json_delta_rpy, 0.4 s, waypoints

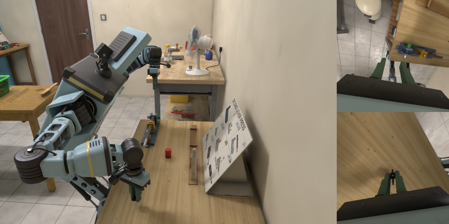R 378 -493 42, 0 0 -100, -89 46 0, 15. L 354 267 210, 0 -19 -98, 0 -98 19, 39. Base. Camera 569 -1184 732, -8 90 -43, 100 9 -1

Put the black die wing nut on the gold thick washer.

{"right": {"position": {"x": -4.8, "y": 112.7, "z": 37.0}, "rotation": {"roll": -0.2, "pitch": 0.4, "yaw": 32.9}, "grip": 0.07}, "left": {"position": {"x": 0.2, "y": 0.3, "z": -0.1}}}
